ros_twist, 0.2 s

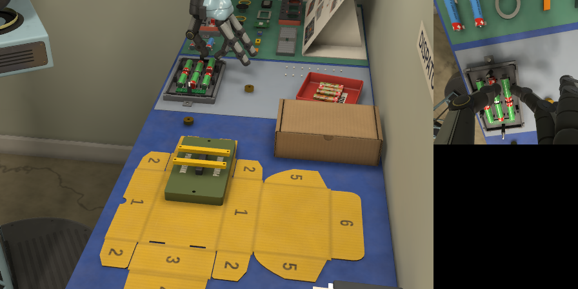R 628 41 888, 1 0 -100, 70 -71 0, 17, tips 0 -21 175, 30 112 167, 0 19 178, -30 112 167. Base. Camera 18 -1348 1610, 34 75 -57, 91 -41 0

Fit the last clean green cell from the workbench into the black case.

twist: {linear: {x: -0.013, y: -0.018, z: 0.003}, angular: {x: 0.01, y: -0.01, z: -1.70}}
gripper: {position: 0.018}
thumb: {thumb_x: 0.000, thumb_y: 0.000, thumb_z: 0.000}
index: {index_x: 0.000, index_y: 0.020, index_z: -0.017}
middle: {middle_x: 0.000, middle_y: 0.000, middle_z: 0.000}
ring: {ring_x: 0.000, ring_y: 0.037, ring_z: -0.029}
cmd_vel: {linear: {x: 0.000, y: 0.000}, angular: {z: 0.00}}
